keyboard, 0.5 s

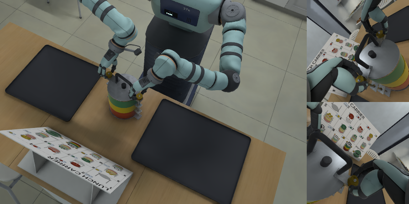R -106 942 664, 0 100 0, -75 0 -66, 22, tips 13 24 104, 20 59 105, 5 57 104. L 21 940 565, 1 100 0, 91 -1 41, 19, tips 18 -25 103, 20 -56 104, 5 -59 105. Base. Camera 1125, 7 87 49, 100 -8 0

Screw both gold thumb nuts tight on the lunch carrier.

R> a3 w1 q52 x2 thumb 0 -2 0 middle 0 2 1 L> a2 f1 q59 x14 thumb -4 3 1 index 0 -4 2 middle 0 -1 1
